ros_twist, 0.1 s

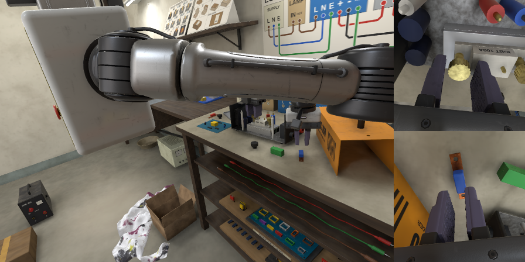R 519 -260 61, 0 0 -100, -55 84 0, 16. L 587 1 89, 0 0 -100, -5 -100 0, 32. Base. Camera -73 -613 395, 47 80 -37, 82 -55 -16

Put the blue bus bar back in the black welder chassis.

right_twist: {linear: {x: 0.000, y: 0.000, z: 0.000}, angular: {x: 0.00, y: 0.00, z: 0.00}}
right_gripper: {position: 0.016}
left_twist: {linear: {x: 0.000, y: 0.000, z: 0.000}, angular: {x: -0.01, y: 0.00, z: 2.14}}
left_gripper: {position: 0.032}
cmd_vel: {linear: {x: 0.000, y: 0.000}, angular: {z: 0.00}}
